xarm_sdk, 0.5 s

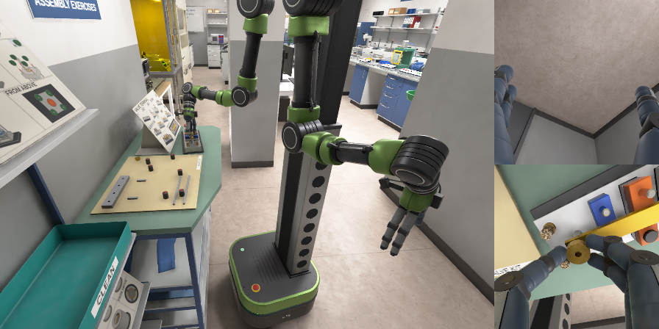R 373 -439 101, 0 0 -100, -37 -93 0, 20, tips 0 -19 146, 12 18 147, -12 18 147. L -59 576 210, -4 6 -100, -95 -33 2, 126, tips 0 75 145, 12 -74 147, -12 -74 147. Base. Camera 447 871 649, -26 -82 -51, -96 29 2
right.set_servo_cartesian([373.5, -439.4, 100.8, -179.9, 0.1, -21.5])
right.set_gripper_position(133)
right.move_thumb(0.0, -18.7, 145.9)
right.move_index(11.5, 17.9, 146.8)
right.move_middle(-11.5, 18.3, 146.6)
left.set_servo_cartesian([-59.1, 575.9, 209.6, 178.7, 4.0, -71.1])
left.set_gripper_position(850)
left.move_thumb(0.0, 75.2, 145.4)
left.move_index(11.5, -74.1, 146.5)
left.move_middle(-11.5, -74.1, 146.5)
base.move(0.0, 0.0, 0.0)

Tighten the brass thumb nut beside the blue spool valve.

right.set_servo_cartesian([374.1, -439.4, 100.6, -180.3, 0.1, -63.5])
right.set_gripper_position(0)
right.move_thumb(0.0, -0.6, 138.1)
right.move_index(11.5, 4.1, 142.3)
right.move_middle(-11.5, 4.4, 142.1)
left.set_servo_cartesian([-59.4, 576.1, 209.4, 178.8, 4.0, -71.1])
base.move(0.0, -0.1, 0.0)
